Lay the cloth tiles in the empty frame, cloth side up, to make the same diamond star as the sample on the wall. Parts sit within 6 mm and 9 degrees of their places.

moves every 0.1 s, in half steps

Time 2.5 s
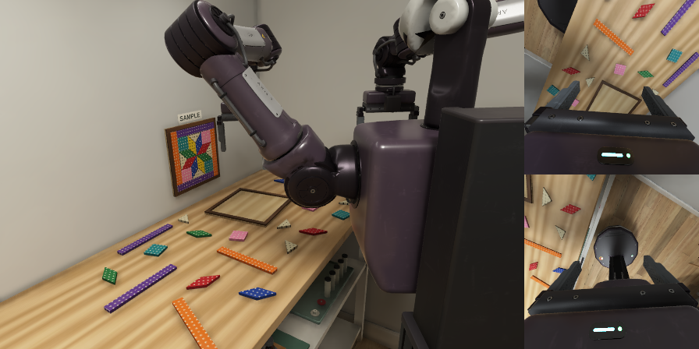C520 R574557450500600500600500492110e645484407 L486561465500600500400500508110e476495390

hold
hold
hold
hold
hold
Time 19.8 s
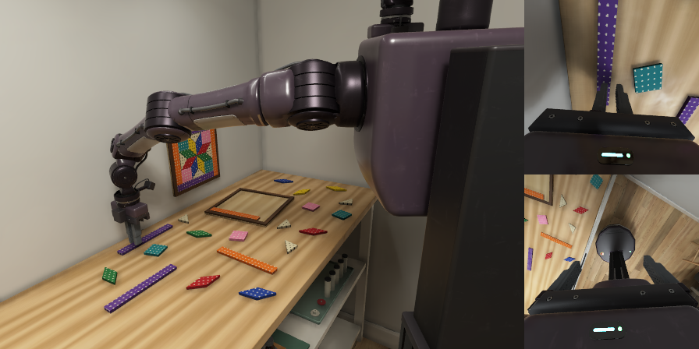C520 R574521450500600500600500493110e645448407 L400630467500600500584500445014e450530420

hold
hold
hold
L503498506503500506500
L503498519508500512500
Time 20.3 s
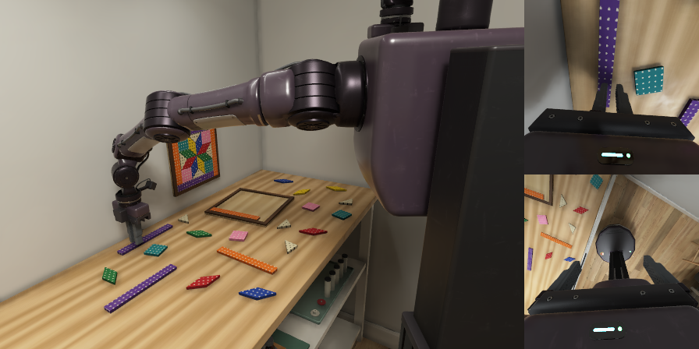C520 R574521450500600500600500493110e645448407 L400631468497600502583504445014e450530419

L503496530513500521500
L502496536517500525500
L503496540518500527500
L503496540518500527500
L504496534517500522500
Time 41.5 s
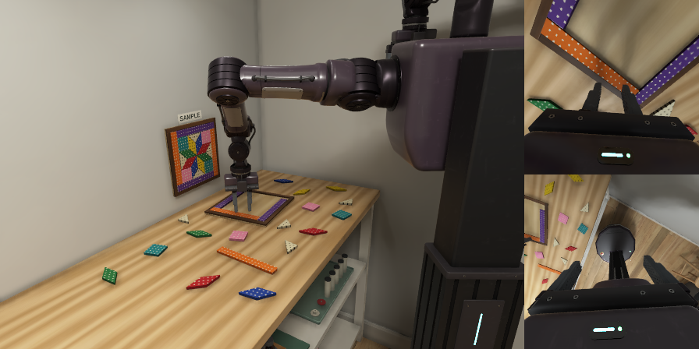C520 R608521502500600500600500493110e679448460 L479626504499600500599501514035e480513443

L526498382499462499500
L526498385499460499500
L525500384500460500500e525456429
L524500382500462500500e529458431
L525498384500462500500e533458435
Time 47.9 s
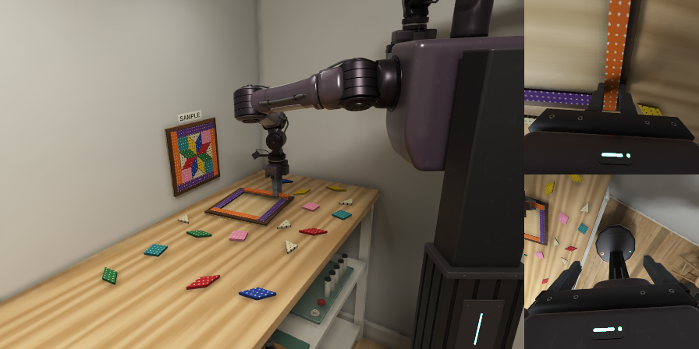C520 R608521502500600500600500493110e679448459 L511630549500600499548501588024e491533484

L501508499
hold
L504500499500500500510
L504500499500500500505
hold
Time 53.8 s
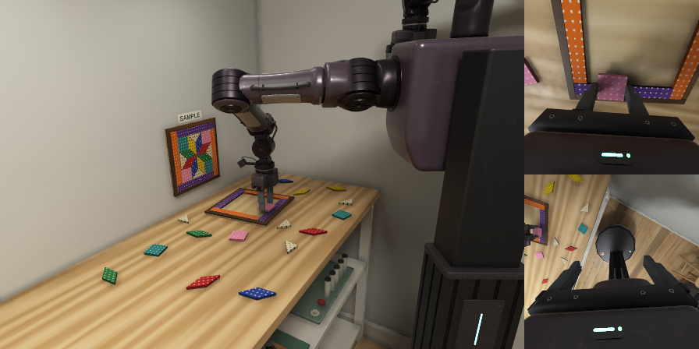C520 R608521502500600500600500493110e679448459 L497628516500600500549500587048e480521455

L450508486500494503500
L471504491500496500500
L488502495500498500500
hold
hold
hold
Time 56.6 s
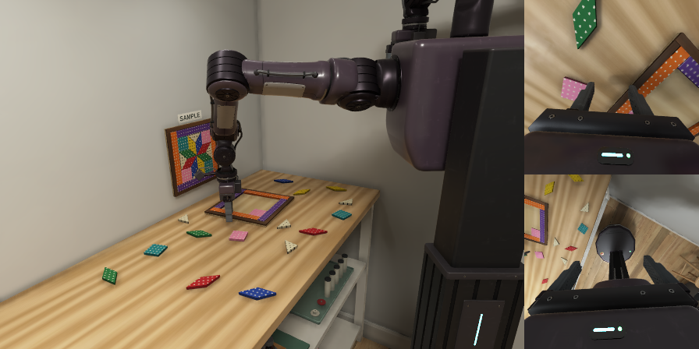C520 R608521502500600500600500493110e679448460 L466627495500600500489500599059e480511439

L410496436500438500500
L409498434500438500500
L407498435500438503500
L409498437500438503500e500508494
L410498436500438500500e499514501
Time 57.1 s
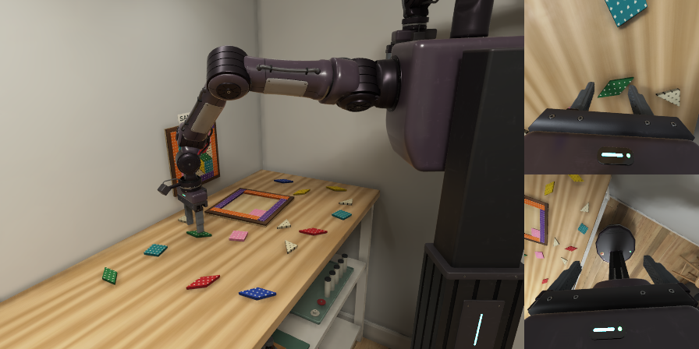C520 R608521502500600500600500493110e679448460 L440627478500600500435500576059e481510435

L410502436500438500500e495524512
L411508437500440500500
L421512445500448500500
L433512452500456503500
L454506466500468503500
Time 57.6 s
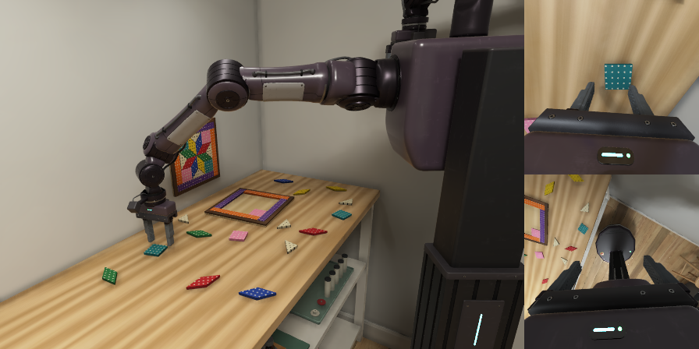C520 R608521502500600500600500493110e679448460 L418630463500600500406500535059e480516441

L473502479500480503500
L488500489
L499498496500498500500
hold
hold
hold
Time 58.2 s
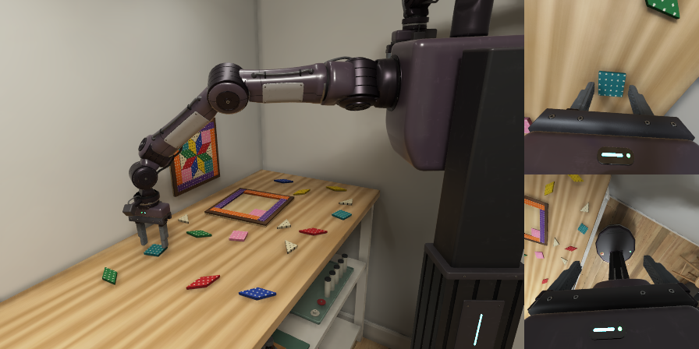C520 R608521502500600500600500493110e679448460 L416630461500600500404500529059e480518443

hold
hold
L506498497
hold
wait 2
L501504499
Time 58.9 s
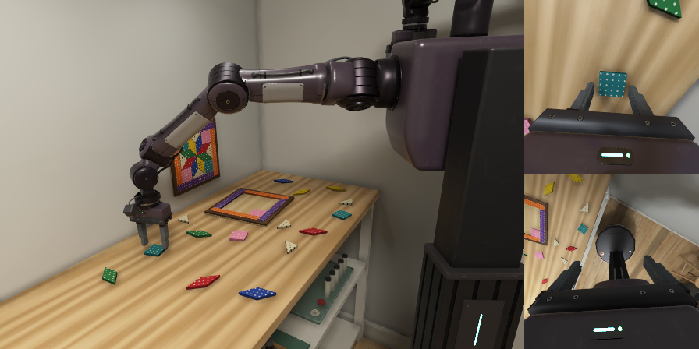C520 R608521502500600500600500493110e679448460 L416630461500600500404500529059e480518443

L501512499
L503514500
L501510499500500500460
L503504497500500500460
L504500499501500501460
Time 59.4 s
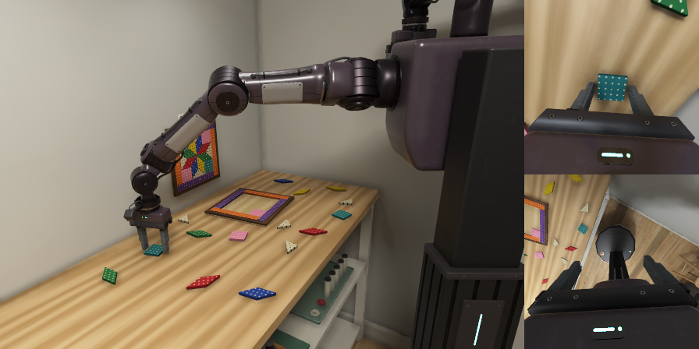C520 R608521502500600500600500493110e679448460 L416634461501600499404501529059e480520446

hold
hold
hold
hold
L501496499500500500460
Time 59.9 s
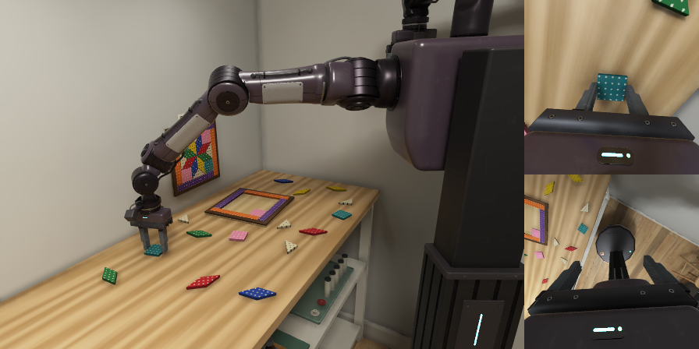C520 R608521502500600500600500493110e679448460 L416634461500600500404500529048e480520445

L501494499500500500490
L506482500500500500490
L511470506500502500490
L525468525
L543474548500504500500
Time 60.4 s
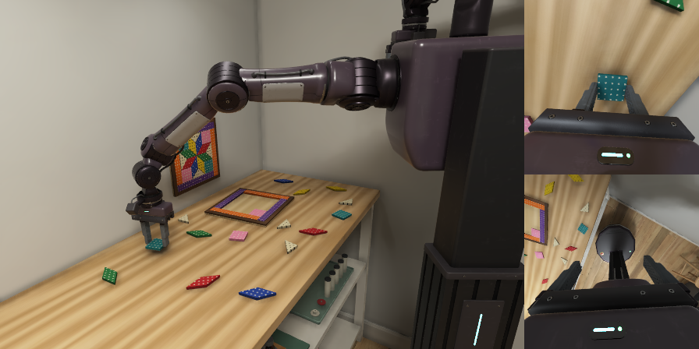C520 R608521502500600500600500493110e679448460 L418629464500600500405500530048e480517442

L561480571500508500500
L570484587500510500500
L576492593500512500500
L577496595500512500500
L576498593500510500500
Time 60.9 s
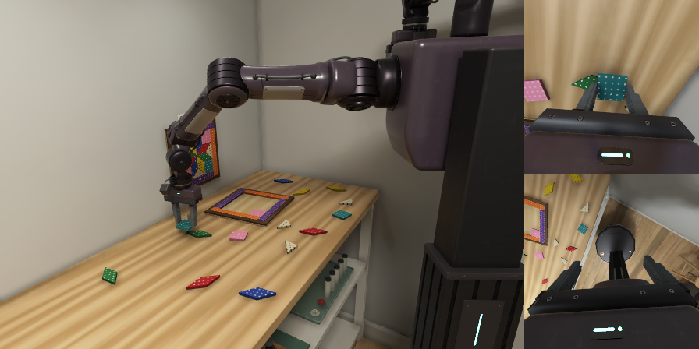C520 R608521502500600500600500493110e679448460 L436626488499600500408499539048e480515441

L576498591500510497500
L566498580500508497500
L554498567500506500500
L540498548501506501500
L525498528
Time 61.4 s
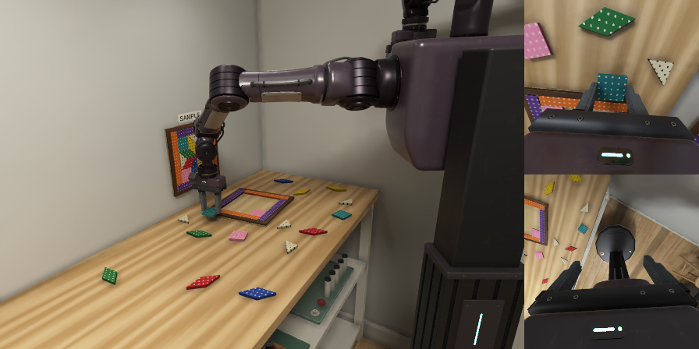C520 R608521502500600500600500493110e679448460 L452626508500600499411500546048e480519450

L513498512
hold
hold
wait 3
L500496497
hold
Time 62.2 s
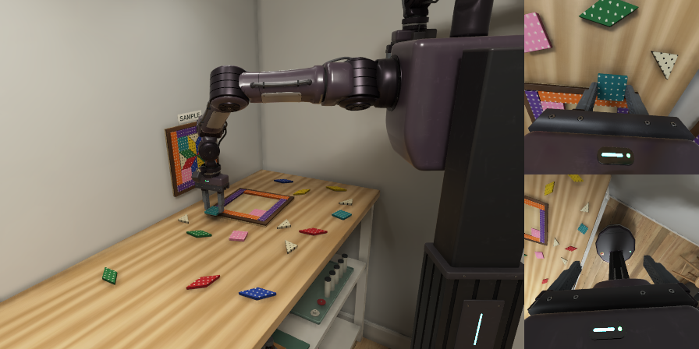C520 R608521502500600500600500493110e679448460 L454626510500600500411500546048e480519451

L500498497
hold
L501498499
hold
B504498500
B514493499
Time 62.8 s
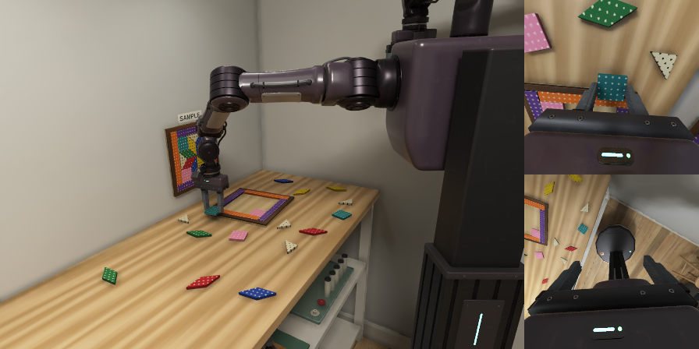C520 R608521502500600500600500493110e679448460 L453626510500600500411500546048e480519451

B526486498
B535481498
B536480498
B529484498
B516491499
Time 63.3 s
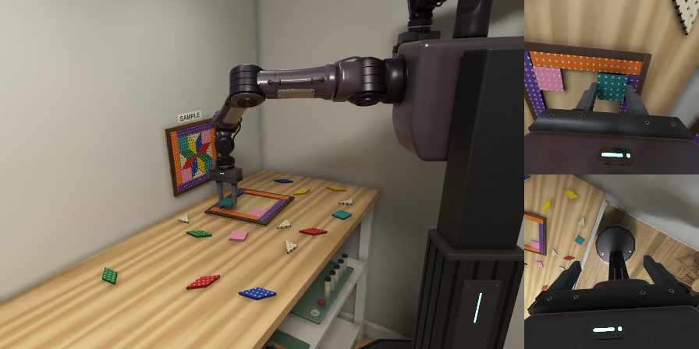C520 R621521521500600499600500492110e690448475 L465626529499600499412500547048e490519468

L494500484501500499500
hold
hold
hold
L509496510
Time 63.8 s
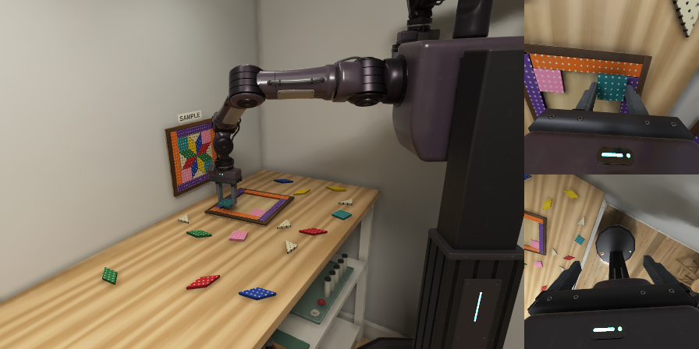C520 R619520517501600501600499493110e690448476 L464627527500600500412500547048e491519468

hold
hold
hold
hold
hold
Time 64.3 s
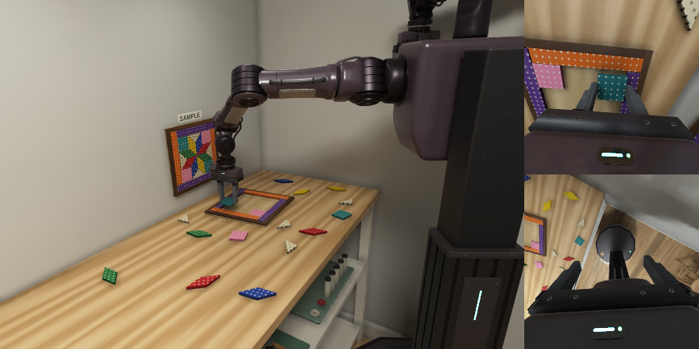C520 R620521519500600500600500492110e690448476 L465626528500600500412500547048e491519469

L503506497
L502514496
L500514494
L500512494
L502510496
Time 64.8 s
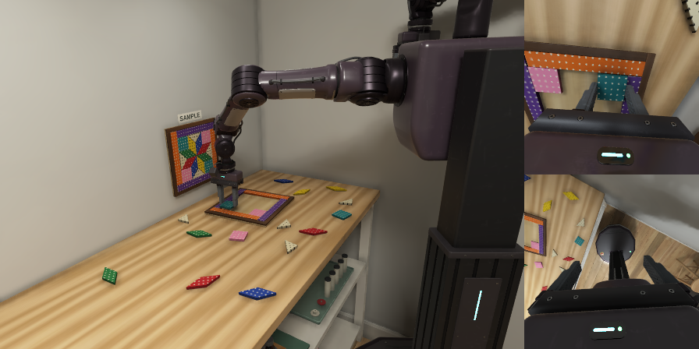C520 R620521519500600500600500492110e690448476 L465630527500600500412500547048e491520470

L502508496
L497506497
L495506494500502500510
L495506494500500500505
L495506494500500500500
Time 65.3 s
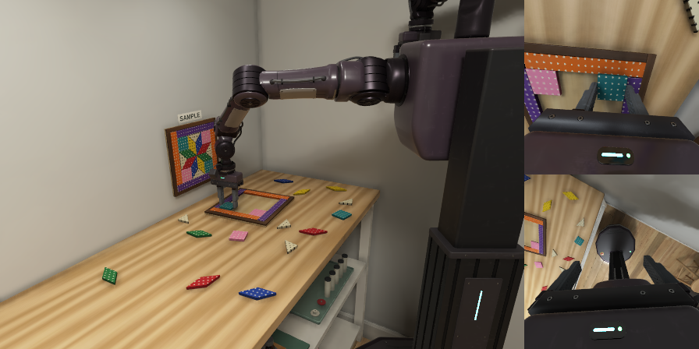C520 R620521519500600500600500492110e690448476 L464630527500600500412500547048e491520471

L496506496
hold
hold
hold
hold
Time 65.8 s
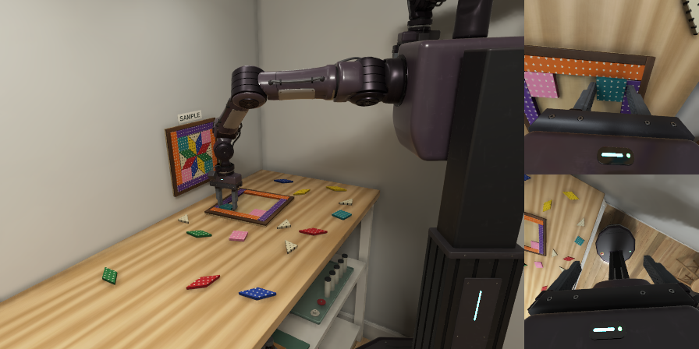C520 R620521519500600500600500492110e690448476 L464632527500600500412500547053e491520471

hold
hold
hold
L507486478500496500500
L512478454500494500506
L518476427500490500500
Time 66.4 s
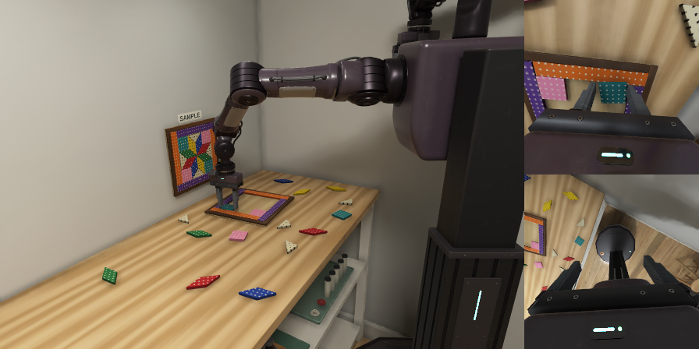C520 R620521519500600500600500492110e690448476 L465629521500600500410500544053e491518466

L525480405501486499500
L527486395500484500500
L526492397500484500500e516472424
L527502398500484500500
L527510401501484499500
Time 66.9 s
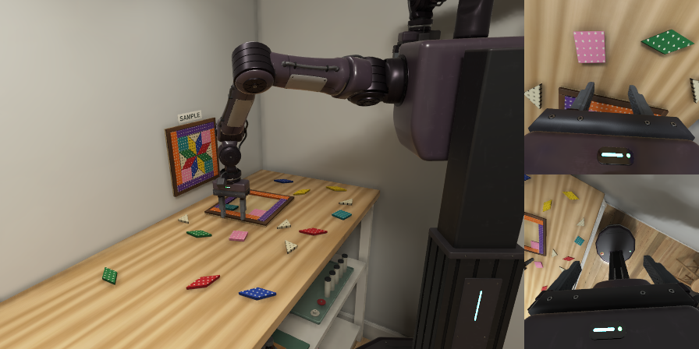C520 R620521519500600500600500492110e690448476 L472627493500600500405500530059e494508444

L525512408500486500500
L520510423500490500500
L514508447500492500500
L509506465
hold
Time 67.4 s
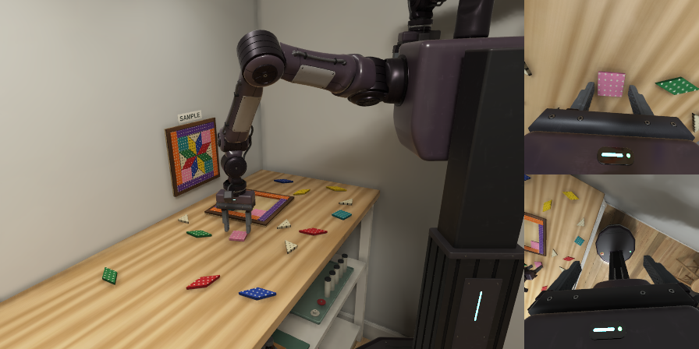C520 R620521519500600500600500492110e690448476 L476630477500600500403500523059e499503434

L503500495
hold
hold
L501506499500498500500
L503514500e494516505
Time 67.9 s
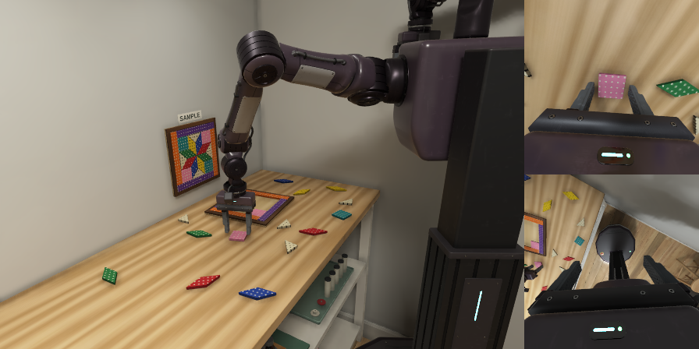C520 R620521519500600500600500492110e690448476 L476631477500600500402500522059e499503435

L503516503
L503512500
L501506499
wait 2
L501498499500500500460
L501498499500500500460
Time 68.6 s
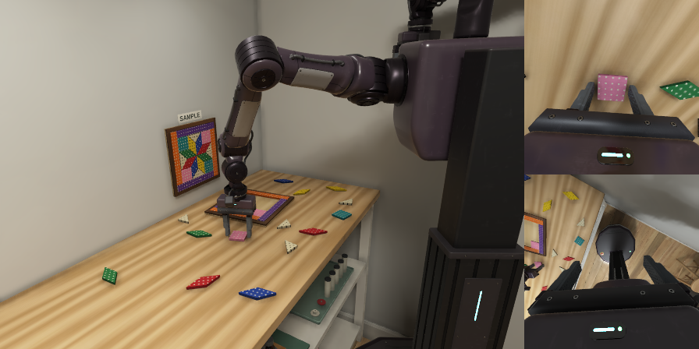C520 R620521519500600500600500492110e690448476 L476634478500600500402500522059e498506436

L501498499500500500460
hold
L503498497500500500460
L503498497500500500490
L501496499500500500490
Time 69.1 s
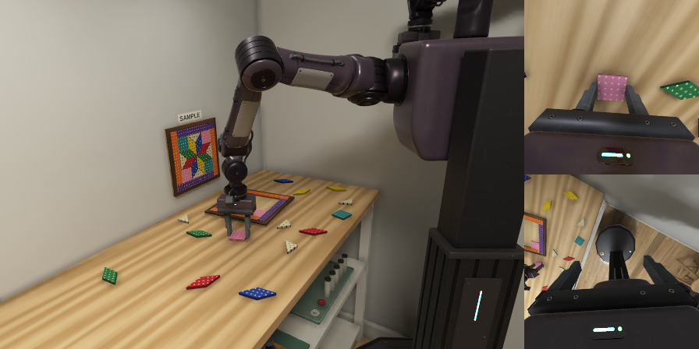C520 R620521519500600500600500492110e690448476 L476634478500600500402500522048e498506436

L501484501500500500490
L501472507500502500500
L503470530500504500500
L504474555500506500500
L504480580500508500500
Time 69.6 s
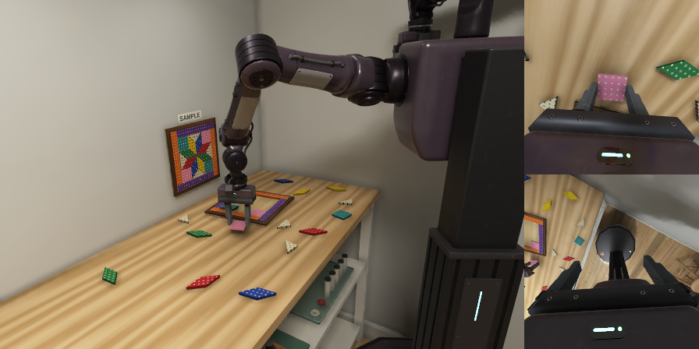C520 R620521519500600500600500492110e690448476 L477628487500600500403500526048e497505437

L505486595500510500500
L506492602500510500500
L506496602501510501500e479538567
L506498602501510501500e483540571
L506498602501510501500
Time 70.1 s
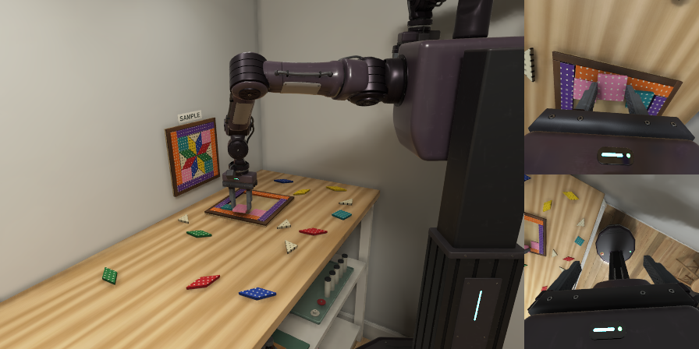C520 R620521519500600500600500492110e690448476 L477626515500600500406500535048e492513454

L507498601500510500500
L506498602500510500500
L504500604500510500500
L504502601501510501500
L505506590501510501500
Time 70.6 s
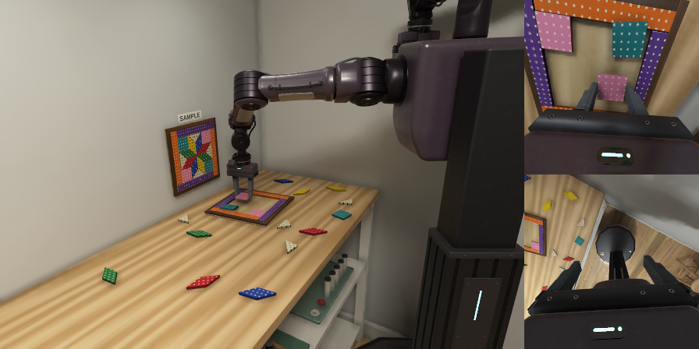C520 R620521519500600500600500492110e690448476 L478627544500600500410500544048e492523477

L506508573501508501500
L504506550
L503504530501502501500
L501502513
hold
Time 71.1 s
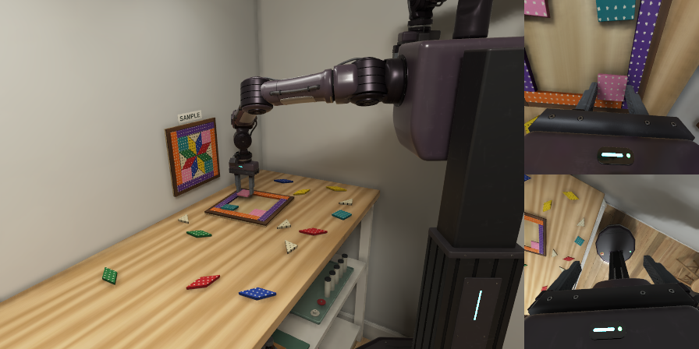C520 R620521519500600500600500492110e690448476 L479629554500600500411500547048e495528489

hold
hold
L503500497500502500500
L503504497
L503506497
L501508499
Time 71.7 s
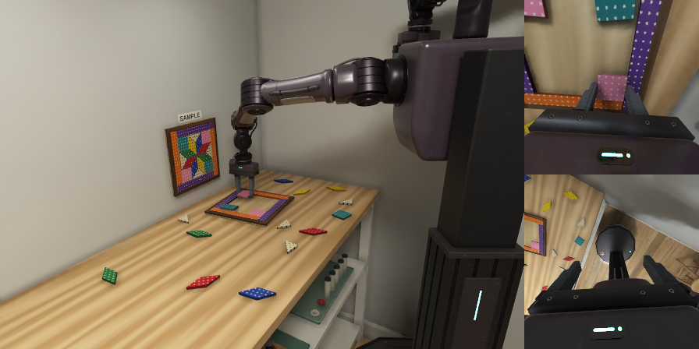C520 R620521519500600500600500492110e690448476 L479630554500600500412500547048e496528489

L501504501e505500514
L501500504500500500510
L501498504500500500505
hold
hold
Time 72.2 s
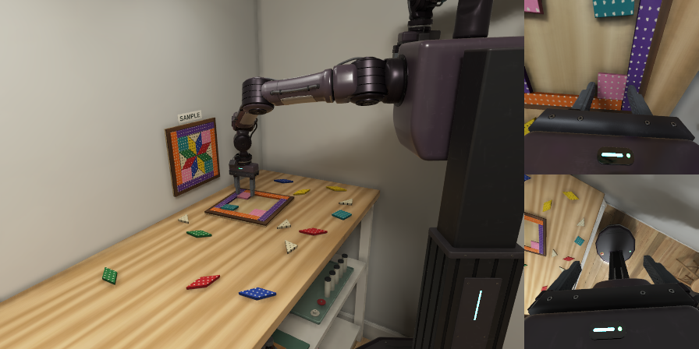C520 R620521519500600500600500492110e690448476 L479631555500600500412500547058e496528491

hold
hold
hold
hold
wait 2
L522488486500502500500
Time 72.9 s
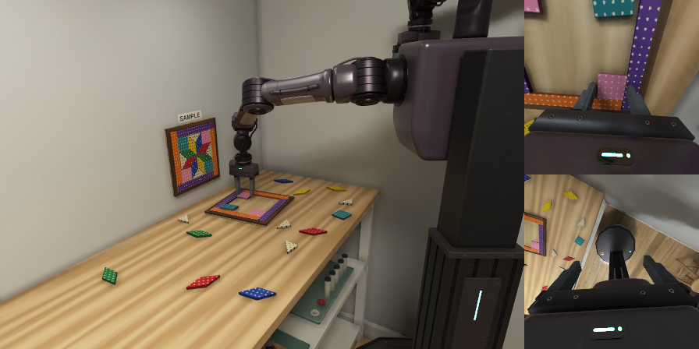C520 R620521519500600500600500492110e690448476 L479632555500600500412500547053e496528491

L545478473500506500506
L573476456501510499500
L597480443501512499500
L607486439500512500500
L608490441500512500500
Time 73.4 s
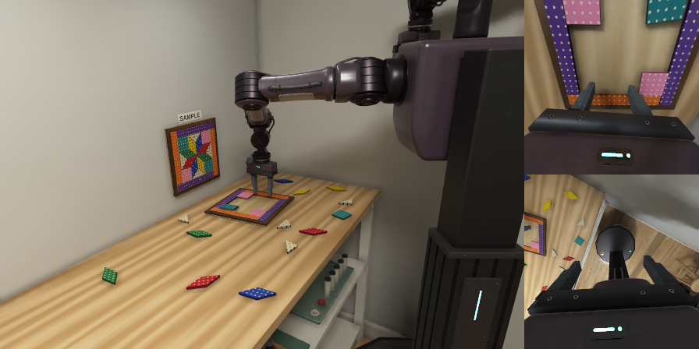C520 R620521519500600500600500492110e690448476 L499627544500600500416500555059e492523478

L607496439499512499500
L607498439499514499500
L607498439500514500500
L607498439500512500500
L608500438499512499500
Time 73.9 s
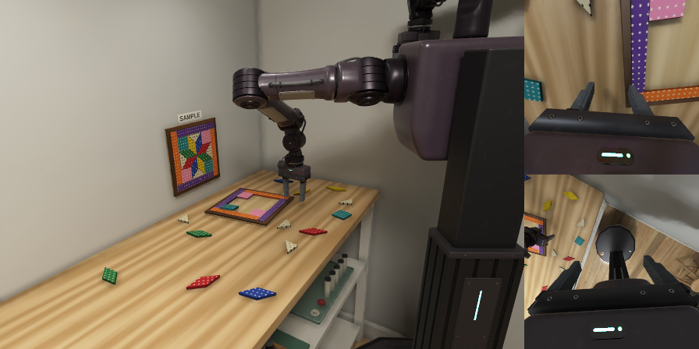C520 R620521519500600500600500492110e690448476 L528626527500600500424499565059e491521474

L607500439499514499500
L607504439500514500500
L605510441500514500500e511528554
L594512446500512500500
L576510459500508500500
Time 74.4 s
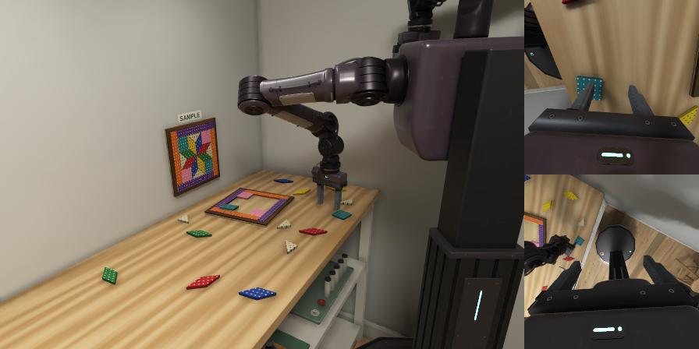C520 R620521519500600500600500492110e690448476 L556628512500600501432499574059e494528486

L553510466499506499500
L535506479
L518502490500502500500
L506500495
hold
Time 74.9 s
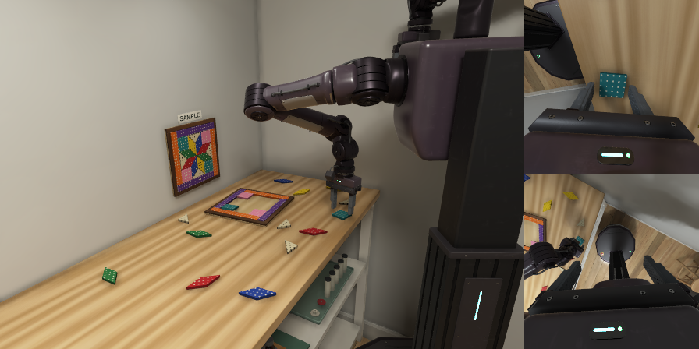C520 R620521519500600500600500492110e690448476 L565630507500600500435500576059e498533493

hold
L501508501
L503516503
L503518503
L501514501
